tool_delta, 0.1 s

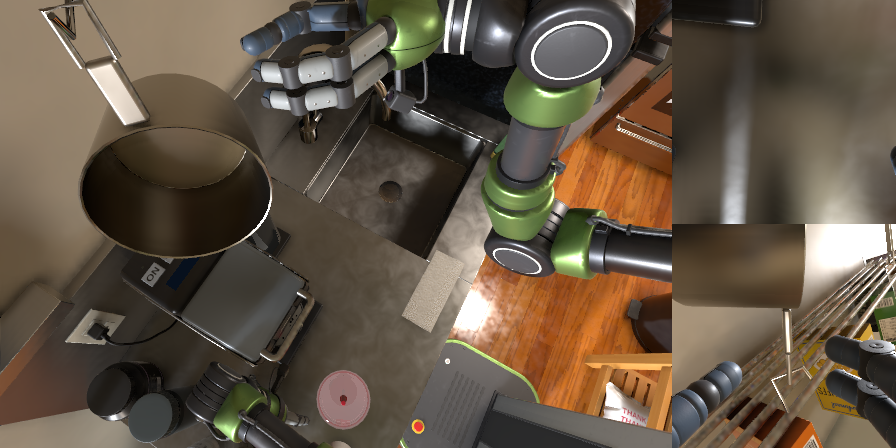R -59 228 226, -94 1 -35, 33 -29 -90, 50, tips 0 -34 145, 12 33 146, -12 33 147. L -151 885 -86, 0 100 0, 86 0 -50, 126, tips 0 75 145, 12 -74 147, -12 -74 147. Camera 929, -2 94 35, 100 2 0

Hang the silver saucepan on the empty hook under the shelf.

R501500495500500500501t500500500i500501500m500499500 L500500500500500500500
